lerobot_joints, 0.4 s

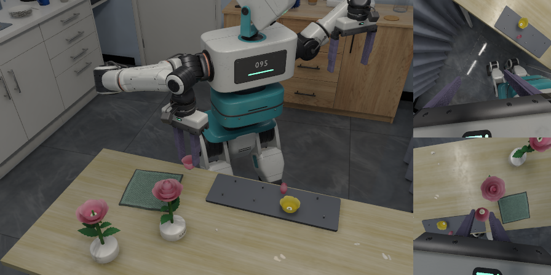R joints 128 70 -107 107 -72 103 -86, 396 -360 278, 1 1 -100, -83 -56 -1, 42. L joints 0 127 42 118 -37 101 -132, 271 272 398, 0 0 -100, 0 -100 0, 128. Torso joints 312. Base. Camera 1239 -588 994, -76 26 -59, 35 94 -4
{"right_j1.pos": 128.1, "right_j2.pos": 69.5, "right_j3.pos": -107.4, "right_j4.pos": 107.1, "right_j5.pos": -71.9, "right_j6.pos": 103.1, "right_j7.pos": -86.0, "right_grip.pos": 33, "left_j1.pos": -0.2, "left_j2.pos": 127.2, "left_j3.pos": 41.9, "left_j4.pos": 117.7, "left_j5.pos": -37.3, "left_j6.pos": 100.8, "left_j7.pos": -132.1, "left_grip.pos": 100, "t1.pos": 312.1, "forward.pos": 0.0, "left.pos": 0.0, "turn_left.pos": 0.0}

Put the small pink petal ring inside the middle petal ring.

{"right_j1.pos": 131.1, "right_j2.pos": 72.1, "right_j3.pos": -109.2, "right_j4.pos": 91.7, "right_j5.pos": -77.3, "right_j6.pos": 109.4, "right_j7.pos": -104.5, "right_grip.pos": 30, "left_j1.pos": -0.2, "left_j2.pos": 127.3, "left_j3.pos": 41.9, "left_j4.pos": 117.6, "left_j5.pos": -37.2, "left_j6.pos": 100.8, "left_j7.pos": -132.2, "left_grip.pos": 100, "t1.pos": 311.5, "forward.pos": -0.1, "left.pos": 0.1, "turn_left.pos": 0.0}
